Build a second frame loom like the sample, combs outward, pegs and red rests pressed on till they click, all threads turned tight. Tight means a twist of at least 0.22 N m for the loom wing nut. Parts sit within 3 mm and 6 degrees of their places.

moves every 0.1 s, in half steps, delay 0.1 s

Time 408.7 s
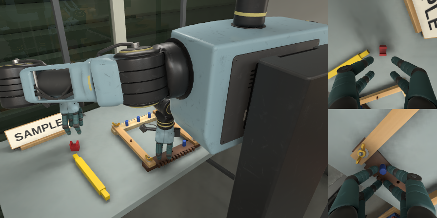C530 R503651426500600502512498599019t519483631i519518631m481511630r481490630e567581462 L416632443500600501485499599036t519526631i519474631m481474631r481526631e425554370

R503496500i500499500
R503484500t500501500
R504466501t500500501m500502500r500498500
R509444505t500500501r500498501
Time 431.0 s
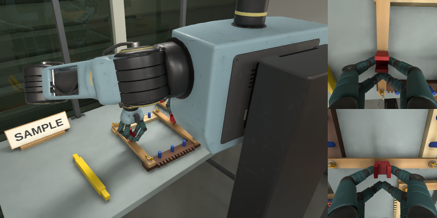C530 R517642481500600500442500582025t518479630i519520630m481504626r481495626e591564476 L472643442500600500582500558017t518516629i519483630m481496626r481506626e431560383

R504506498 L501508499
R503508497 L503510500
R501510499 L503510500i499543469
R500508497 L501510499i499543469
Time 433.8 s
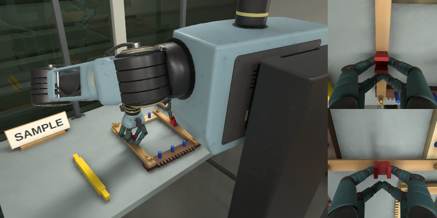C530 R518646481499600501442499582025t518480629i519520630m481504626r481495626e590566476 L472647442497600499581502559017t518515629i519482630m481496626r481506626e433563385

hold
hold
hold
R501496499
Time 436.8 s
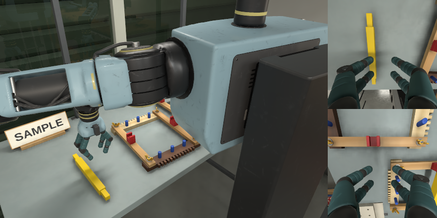C530 R526632493500600500442500581041t518472631i519529631m481528631r481472631e599559478 L441635410500600501577500564037t518527631i519474631m481473631r481527631e423550344

L476556473
L491552489
L498536496500500500500
hold
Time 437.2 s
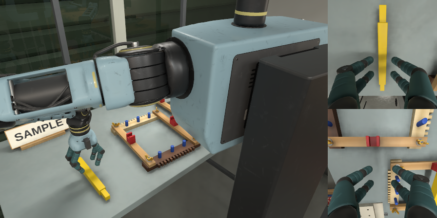C530 R526632493500600500442500581041t518472631i519529631m481528631r481472631e599559478 L436644405500600500577500564037t518527631i519474631m481473631r481527631e423551339

hold
hold
hold
hold
hold
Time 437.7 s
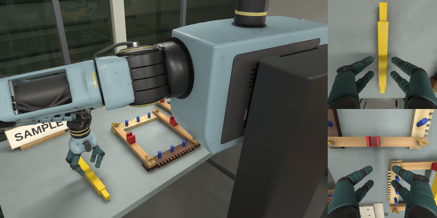C530 R526632493500600500442500581041t518472631i519529631m481528631r481472631e599559478 L436645405500600500577500564037t518527631i519474631m481473631r481527631e423551340

L503498500
L504498501
hold
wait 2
L501508499
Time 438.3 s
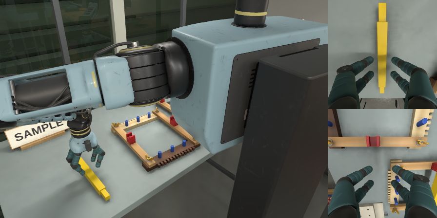C530 R526632493500600500442500581041t518472631i519529631m481528631r481472631e599559478 L437645405500600500577500564037t518527631i519474631m481473631r481527631e423551340

L503518497
L503536497
L503546497500498500500
L503546497
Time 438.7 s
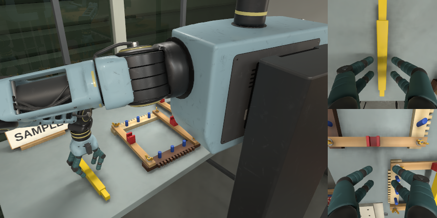C530 R526632493500600500442500581041t518472631i519529631m481528631r481472631e599559478 L437650405500600500577500564037t518527631i519474631m481473631r481527631e423553342

L503534497
L503520497
hold
hold
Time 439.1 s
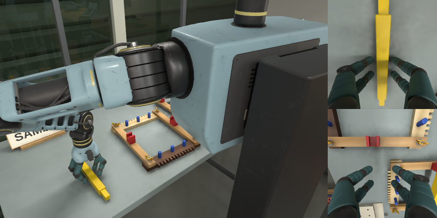C530 R526632493500600500442500581041t518472631i519529631m481528631r481472631e599559478 L437655405500600500576500565037t518527631i519474631m481473631r481527631e423555344

Lt500495500i500505500m500505500r500494500
Lt500489500i500511500m500511500r500488500
Lt500489500i500511500m500511500
Lt500497499i500506499m500506499r500494498
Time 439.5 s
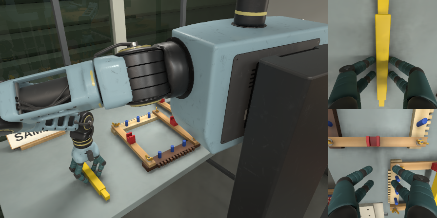C530 R526632493500600500442500581041t518472631i519529631m481528631r481472631e599559478 L437655405500600500576500565021t518518631i519481631m481481631r481518631e423555344

Lt500488495i500520492m500520492r500480491
Lt500477488i500534480m500534480r500466480
Lt500472485i500540474m500540474r500460474
Li500540473m500540473r500460473
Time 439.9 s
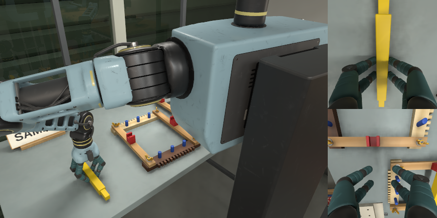C530 R526632493500600500442500581041t518472631i519529631m481528631r481472631e599559478 L437655405500600500576500565018t518517630i519483630m481483630r481516630e423555344

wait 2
R516500506 L501480499
R528500514 L501460499
R539500520 L503428500
R539500520 L504404501
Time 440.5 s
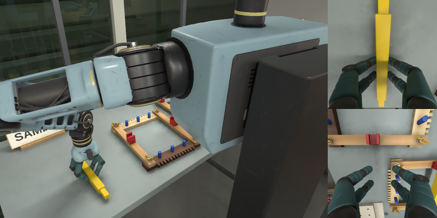C530 R527632494500600500442500581041t518472631i519529631m481528631r481472631e600558478 L437652405500600500576500565017t518516629i519483630m481483630r481516630e423554343

R529500513 L512398508500494500500
L522408520499486501500
L549436547497466500500e491492546
L576466577499446499500
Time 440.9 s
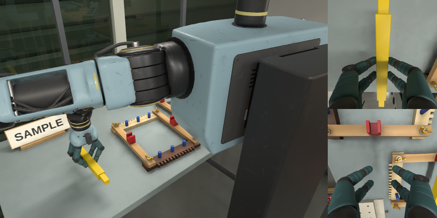C530 R532632497499600500442500581041t518472631i519529631m481528631r481472631e604558477 L439635407500600500573500568017t518516629i519483630m481483630r481516630e423549340

L601488603499426499500
L617496618500412500500
L627498622500402500500
L629498623501398501500
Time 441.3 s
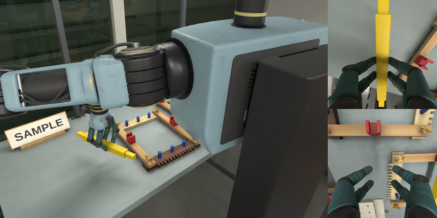C530 R532633497500600500442500581041t518472631i519529631m481528631r481472631e604558477 L452633422500600499544501590017t518516629i519483630m481483630r481516630e422552357

L629498623501398501500e558534656
L627498625501398501500e575532650
L623500621503404500500e587528636
L612504611503414500500
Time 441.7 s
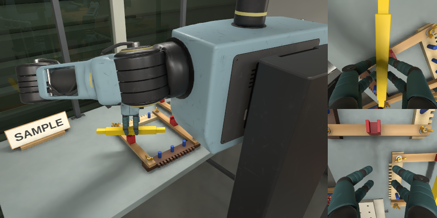C530 R532632497500600500442500581041t518472631i519529631m481528631r481472631e604558477 L473633443499600499486501599017t518516629i519483630m481483630r481516630e431558384

L590516585503434500500
L562522560503454500500
L532520530
L512512511503490500500
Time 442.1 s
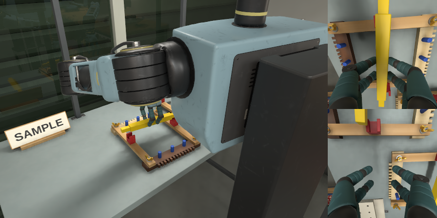C530 R533633497499600500442500581041t518472631i519529631m481528631r481472631e604558477 L490635460499600499446501584017t518516629i519483630m481483630r481516630e445563401

hold
hold
hold
hold
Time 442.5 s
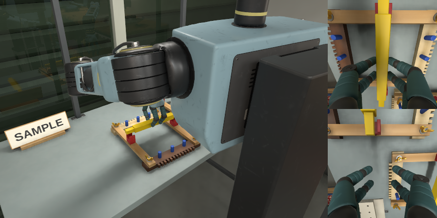C530 R532633497499600500442500581041t518472631i519529631m481528631r481472631e604558477 L492636462500600500442500582017t518516629i519483630m481483630r481516630e447564402

hold
hold
R498498496 L497498497
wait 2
L498498496t500474487i500540472m500540472r500461474
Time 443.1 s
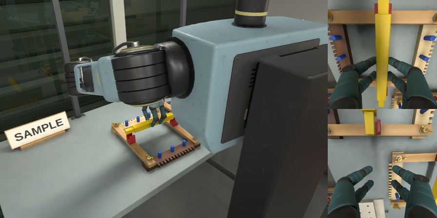C530 R532633497499600500442500581041t518472631i519529631m481528631r481472631e604558477 L491637462500600500442500582017t518516629i519483630m481483630r481516630e447564402

hold
hold
hold
L501498499500498500500
L501498501501496499500
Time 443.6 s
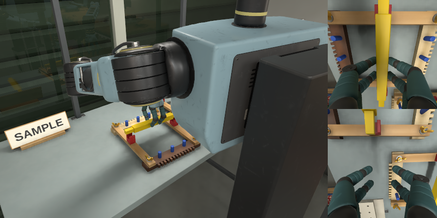C530 R532633497499600500442500581041t518472631i519529631m481528631r481472631e604558477 L491636462500600500442500582017t518516629i519483630m481483630r481516630e447564402

hold
L501502499
L500504497
L500506497
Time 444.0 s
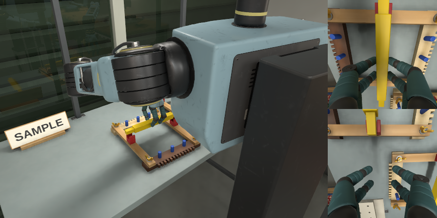C530 R532633497499600500442500581041t518472631i519529631m481528631r481472631e604558477 L491637462500600500441500581017t518516629i519483630m481483630r481516630e447564402

L500508497
L500512497
L500512497
L500510497
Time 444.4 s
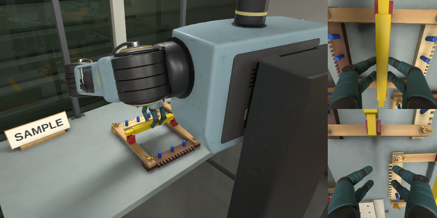C530 R532633497499600500442500581041t518472631i519529631m481528631r481472631e604558477 L491639462500600500441500581017t518516629i519483630m481483630r481516630e447565402

L500506497
hold
hold
hold
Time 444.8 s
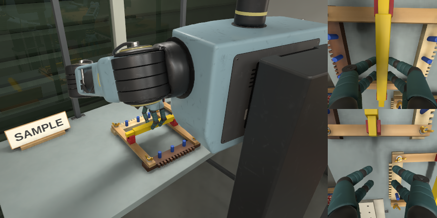C530 R532633497499600500442500581041t518472631i519529631m481528631r481472631e604558477 L491640462500600500441500581017t518516629i519483630m481483630r481516630e447566402

L500502497
L500508497
L500512497
L500512497
hold
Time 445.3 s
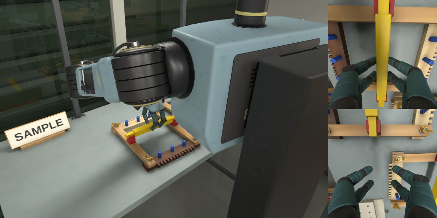C530 R532633497499600500442500581041t518472631i519529631m481528631r481472631e604558477 L491642462500600500441500581017t518516629i519483630m481483630r481516630e448566402

hold
L500500497
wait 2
Lt500486495i500523489m500523489r500478490
Lt500501500i500501500m500501500r500501500
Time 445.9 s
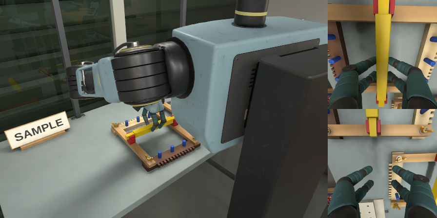C530 R532633497499600500442500581041t518472631i519529631m481528631r481472631e604558477 L491642462500600500441500581017t518516629i519483630m481483630r481516630e448567402

Lt500502500i500498500m500498500r500502500
Lt500504500i500496500m500496500r500504500
hold
hold
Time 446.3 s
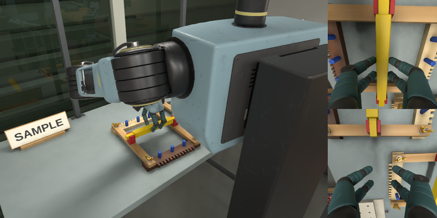C530 R532633497499600500442500581041t518472631i519529631m481528631r481472631e604558477 L491642462500600500441500581024t518520630i519480630m481480630r481520630e448567402

Lt500501500i500497500m500498500r500503500
Lt500502500m500498500
L499490499t500513501i500487501m500487501r500513501
L500476497t500521501i500480501m500480501r500520501
L495458490r500518500
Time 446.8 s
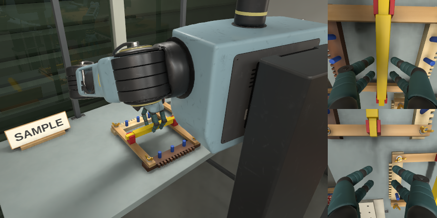C530 R532633497499600500442500581041t518472631i519529631m481528631r481472631e604558477 L491641462500600500441500581048t518533631i519469631m481469631r481531631e448566402

L488440478m500488500
L471436455
L454442426
L436452398499500501500
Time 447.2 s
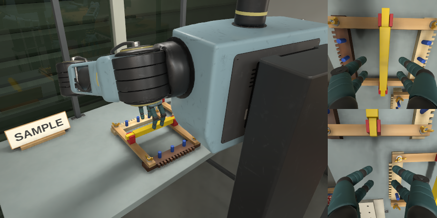C530 R532633497499600500442500581041t518472631i519529631m481528631r481472631e604558477 L488632458500600501441499581068t518543631i519458631m481458631r481542631e443563399

L424456379r500501500
L416456369
L415456365
L419458369i500499500
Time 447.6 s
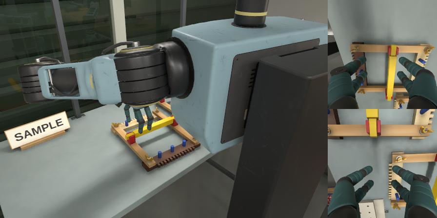C530 R532633497499600500442500581041t518472631i519529631m481528631r481472631e604558477 L474624435499600501441499581069t518543631i519458631m481457631r481543631e427556376

L424460376
L437466397
L454474423
L472484453
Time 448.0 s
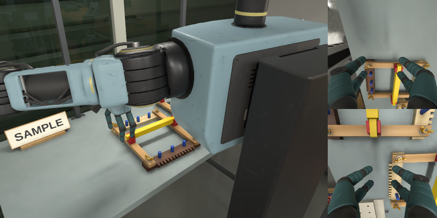C530 R532632497499600500442500581041t518472631i519529631m481528631r481472631e604558477 L464618418500600501441499581069t518543631i519457631m481457631r481543631e422552357

L486492477
L495498490
hold
hold
